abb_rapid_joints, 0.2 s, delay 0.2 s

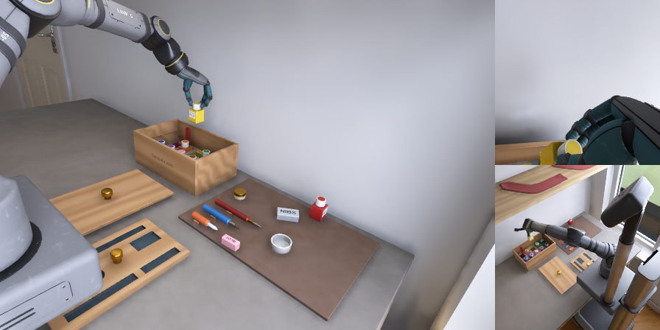R joints -50 54 -40 62 1 47 74, 629 222 208, 13 16 -98, 76 -64 0, 16, tips 13 24 105, 18 52 105, 3 54 106. Torso joints 574. Base. Camera 47 -443 472, 70 55 -46, 65 -75 9
MoveAbsJ [-50.0,53.9,-39.9,62.4,0.5,46.9,74.4], vmax, fine, tool0;
g_MoveTo 16.1;
Set_thumb [13.2,24.1,104.7];
Set_index [18.0,52.0,105.2];
Set_middle [2.8,53.7,105.8];
Set_torso [573.9];
Set_base [0.0,0.0,0.0];

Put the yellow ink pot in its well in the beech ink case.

MoveAbsJ [-49.8,58.3,-39.2,60.8,1.1,44.8,76.8], vmax, fine, tool0;
g_MoveTo 1.3;
Set_thumb [13.2,38.7,100.7];
Set_index [17.4,44.6,103.0];
Set_middle [3.3,47.0,103.1];
Set_base [0.1,0.0,0.0];
